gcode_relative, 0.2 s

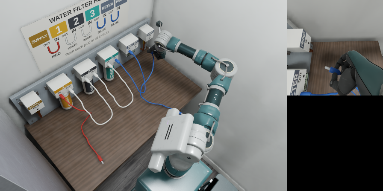R 585 -481 990, 59 27 -76, -28 -82 -51, 1, tips 18 35 105, 19 57 107, 7 45 63, -10 42 56, -22 42 51. Base. Camera 29 258 1916, 34 -45 -83, -71 -70 9

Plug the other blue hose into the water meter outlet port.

G91 G1 X18.5 Y8.1 Z-15.9 A0.3 B3.1 C9.5 S0.0
